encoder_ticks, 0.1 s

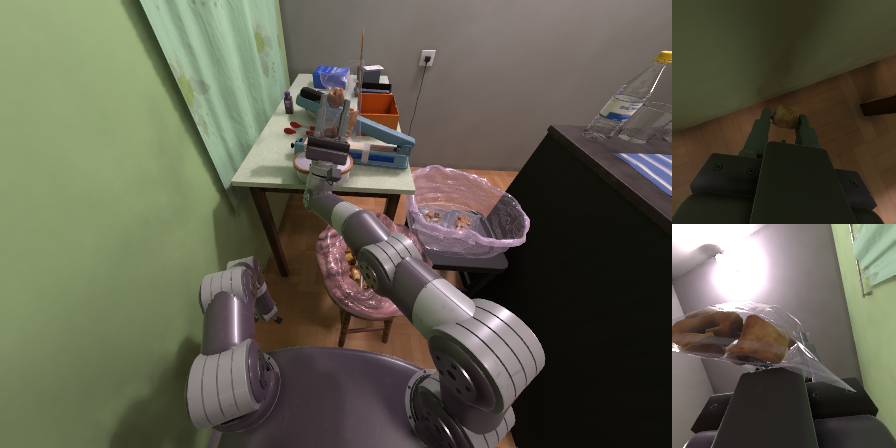R joints -36 19 69 22 21 -97 157, 530 54 998, 37 -16 92, -10 97 22, 39. L joints 22 89 35 62 34 -42 5, 383 410 164, 29 52 -80, 87 -49 0, 38. Torso joints 308. Base. Head 5 48. Camera 20 8 1183, 67 6 -74, 9 -100 0
1641,2259,2837,2295,2281,947,3838,39,2301,3059,2444,2757,2435,1575,2109,38,308,0,0,2048,2105,2594

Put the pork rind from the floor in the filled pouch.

1641,2262,2841,2294,2281,941,3840,38,2300,3070,2440,2747,2438,1578,2106,36,335,0,0,2048,2104,2594
